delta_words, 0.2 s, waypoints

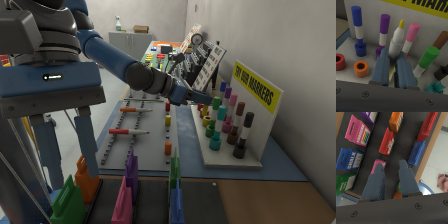R -103 172 167, 22 90 -38, -86 0 -51, 27. L 134 236 548, 93 33 16, 17 0 -99, 15. Base. Camera 346, 2 47 88, 100 -5 0

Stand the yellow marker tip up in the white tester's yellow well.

R right 0 L right 7 down 2 away 5 tipright 2 close 15 B500500500
